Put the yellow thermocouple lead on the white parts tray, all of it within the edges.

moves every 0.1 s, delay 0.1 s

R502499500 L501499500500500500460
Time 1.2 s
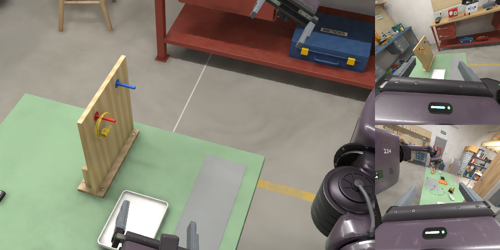C548 R548675480456507411416462539110e653700526 L488690371501529596593536489110e568681293

L500501503500498500460
L498503509500496499460
L496506517499492497500
L493509524499488496460
L491512530499485495460
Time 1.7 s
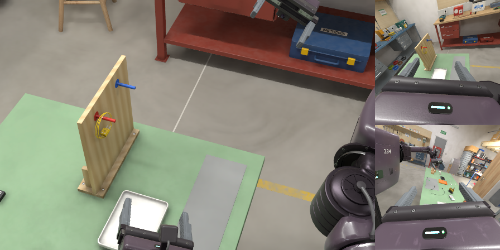C548 R548675480456507411416462539110e653700526 L485692376493530595595532497085e569684293

L489514534499483494460
L488515536499482494461e494517503
L488515536499482494500
R501500499 L488515535499482494500
L489515534499481494500
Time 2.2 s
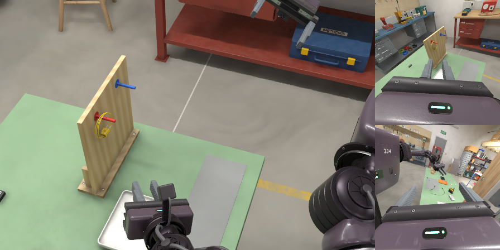C548 R548675480456507411416462539110e654699526 L478700396468534588594521526024e566693295

L489515535499481494500
L489516535499482494500e458493504
L489516534499482494500e449489509
L489516534499482494500e441483515
L489516534499481494500e433478523
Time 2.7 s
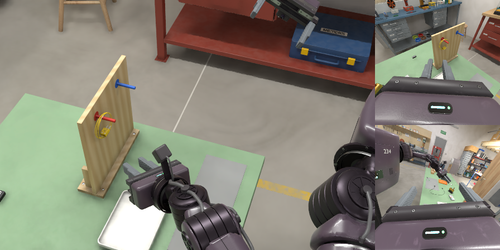C548 R548675480455507411416462539110e653700526 L471709415444540573582511556024e547690296

L489517533499481493500
L490516533498482494500
R502500500 L491516533498482494500
L491515533499482494500
L491514533499482494500
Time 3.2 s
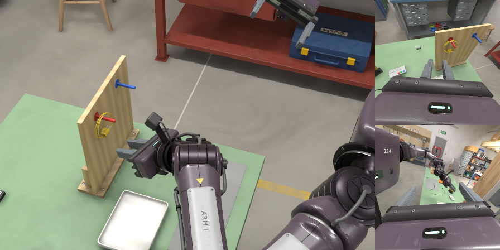C548 R548675480455507411416462539110e654699526 L465718433429550550559503581024e510675317

L492513531499483495500
L493512528499485495500
L495510522499488496500
L497507514499491497500
L499504506500494498500
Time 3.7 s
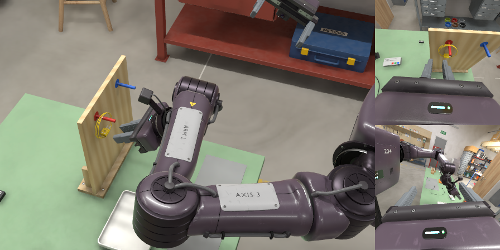C548 R548675480456507411416462539110e654699526 L460725448423556531537501593024e492666357

L500501501
hold
hold
hold
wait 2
L502499498
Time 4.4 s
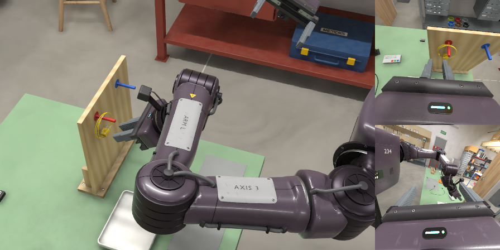C548 R548675480456507411416462539110e654699526 L460726450423558526532500595024e492666363

Le501495501
hold
hold
hold
L493500501
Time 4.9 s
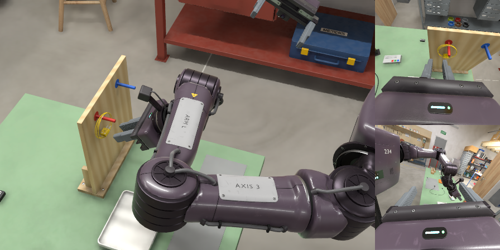C548 R549675480456507411416462539110e654700526 L460726450423558527533500595024e492664363

L485501504
L479504505500499500500
L477507506
L480510506
L483511505500500500476
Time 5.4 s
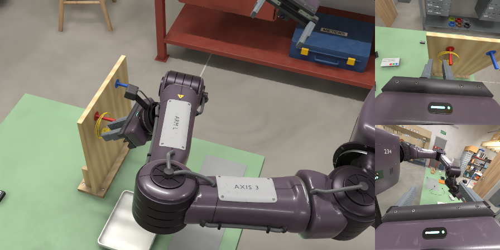C548 R548675480455507411416462539110e654700526 L451728452423558526531500595024e492666363

L487510504
L490507503
L494504501
hold
hold
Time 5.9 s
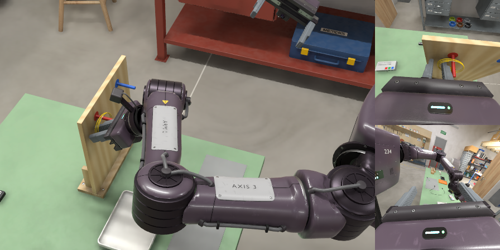C548 R548675480456507411416462539110e654700526 L444733455423558525531500595013e491668364

hold
hold
hold
hold
L507496497
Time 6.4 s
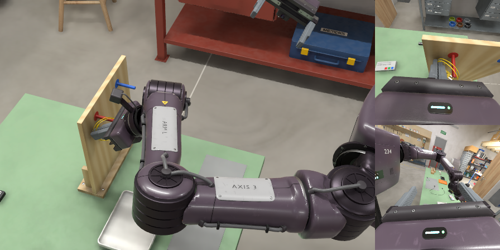C548 R548675480456507411416462539110e654700526 L444733455423558525531500595001e491668364

L514494494
L523494491499501500500
L531497488498502500500
L536501485497503501500
L535506482495505501500e500499498
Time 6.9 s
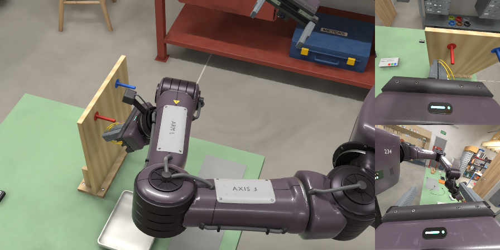C548 R548675480456507411416462539110e654700526 L454731451423558526533502594001e491668363

L522516479492508502500e502501486
L507524477490511502500
L499529476489512502500
L498530476488512502500
L499531478488512502500
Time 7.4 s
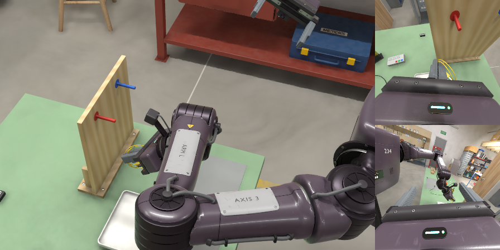C548 R549675480456507411416462539110e654699526 L463741441426560529548517586001e493670352

L499531479489513502500
L499531480489513502500e508513471
L499531481489512502500e509519475
L499530483490511502500e507516482
L499525486492510502500e506510488
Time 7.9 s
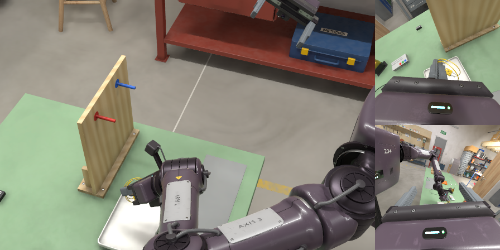C548 R549675480456507411416462539110e654699526 L462759430430564532564536568001e497676337

L500517490494507502500e504508493
L501511494496504501500e501506498
L501505497
L501501499500501500500
hold
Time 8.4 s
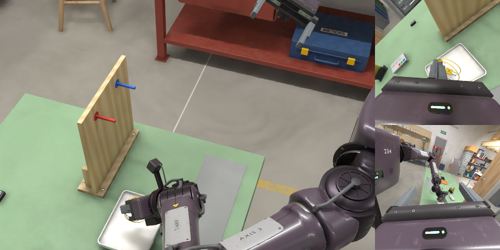C548 R548675480456507411416462539110e654700526 L461768425432566533570544556001e499680333

hold
hold
L499503499498502501500
L498508499496504501500e499504505
L498514499493507502500e498508504
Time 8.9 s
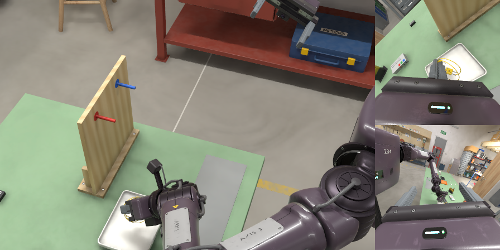C548 R548675480456507411416462539110e654700526 L461768425432566533571545554001e499680333

L498519499491509502500e497509506
L497520501491508502500e496511510
L498518503492507502519
L499515503494506502500
L500511503496504501500
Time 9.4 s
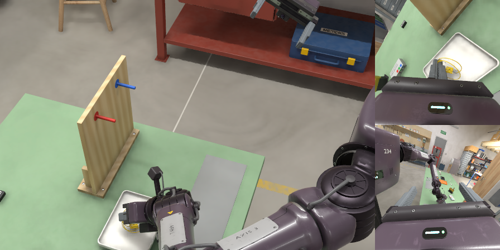C548 R548675480456507411416462539110e654700526 L459777425434568532575554539001e498685337

L501505501498502500500
L501501500499501500500
hold
hold
hold
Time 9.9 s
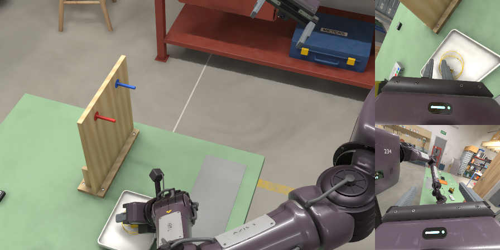C548 R548675480456507411416462539110e654700526 L459781426435569532576557531020e497686339

hold
hold
hold
hold
L505495497
L509489494
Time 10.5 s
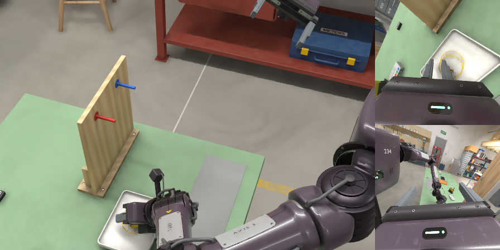C548 R548675480456507411416462539110e654700526 L459781426435569532576557531020e497686339

L513484493501500500500
L516480492502499500540
L518474491506495500540
L519467491510492500540
L520464490511491500540
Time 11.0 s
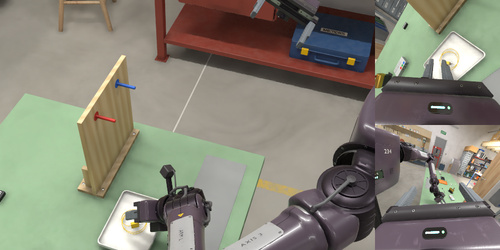C548 R548675480456507411416462539110e654700526 L467770422434568533575554539020e501683330

L520464490512490500540
L517468491511491500540
L514472493509493500540
L510480495507495500540
L507487496505496500540
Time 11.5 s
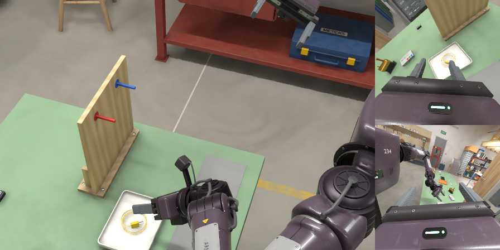C548 R548675480456507411416462539110e654700526 L476753418429561535567544559063e510681318

L504494498502498500539
L502498499
hold
hold
hold
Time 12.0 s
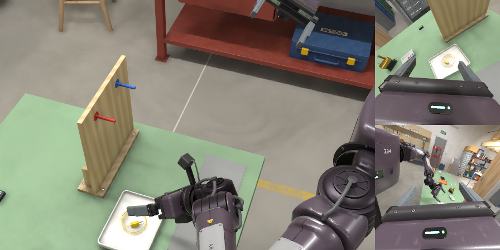C548 R548675480456507411416462539110e654700526 L477750417428560535566542562110e512681316

hold
hold
hold
hold
hold
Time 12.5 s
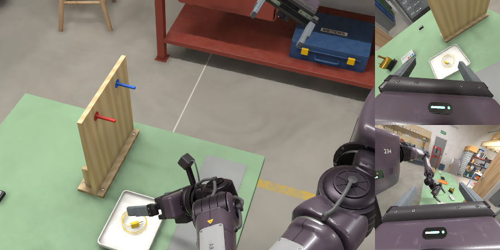C548 R548675480456507411416462539110e654700526 L477750417428560535566542562110e512681316

hold
hold
hold
hold
hold
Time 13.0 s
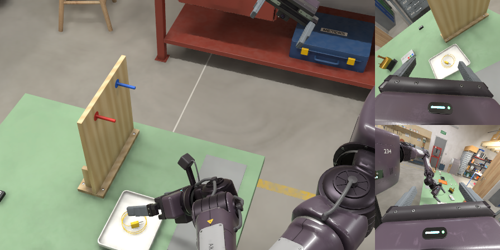C548 R548675480456507411416462539110e654700526 L477750417428560535566542562110e512681316

done
